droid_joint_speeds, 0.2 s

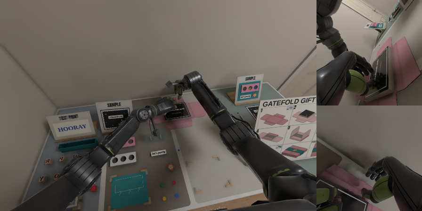R joints 46 16 -30 61 22 -62 16, 659 -197 848, 0 0 -100, 100 5 0, 30, tips 15 24 124, 21 69 125, 4 70 125, -13 70 122, -27 72 109. L joints 35 1 -47 64 66 -26 -65, 563 -135 834, 49 -35 -80, -18 86 -49, 16, tips 13 -33 122, 21 -64 125, 4 -65 125, -12 -65 121, -27 -67 109. Torso joints 458. Base. Head -7 49. Camera 95 -8 1424, 65 -8 -76, -12 -99 0

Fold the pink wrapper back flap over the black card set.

[0.01, -0.07, -0.01, -0.26, 0.00, 0.19, -0.06, 0.68, 0.000, 0.000, 0.000, 0.000, 0.000, 0.000, 0.000, 0.000, 0.000, 0.000, 0.000, 0.000, 0.000, 0.000, 0.000, 0.00, 0.00, 0.00, 0.00, 0.00, 0.00, 0.00, 0.50, 0.000, 0.000, 0.000, 0.000, 0.000, 0.000, 0.000, 0.000, 0.000, 0.000, 0.000, 0.000, 0.000, 0.000, 0.000, 0.000, 0.000, 0.000, 0.00, 0.00, 0.00]
